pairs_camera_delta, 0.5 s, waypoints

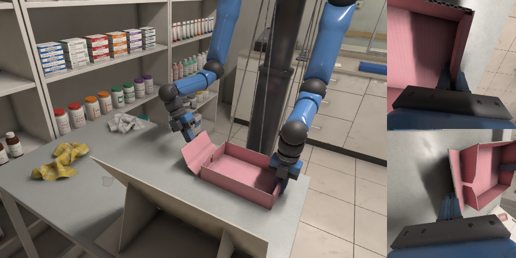R -3 60 1005, 43 89 17, 73 -23 -65, 2. L 298 205 869, -3 87 50, 84 29 -45, 13. Base. Camera 1439, 4 -87 -50

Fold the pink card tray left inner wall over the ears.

R: position x=+8 y=-2 z=-8 rotation rx=+2.2 ry=-1.1 rz=+2.3 grip=+4 | L: position x=-1 y=+1 z=+1 rotation rx=-0.4 ry=+0.1 rz=-0.1 grip=-13 | base forward=+0 left=+0 turn_left=+0.0
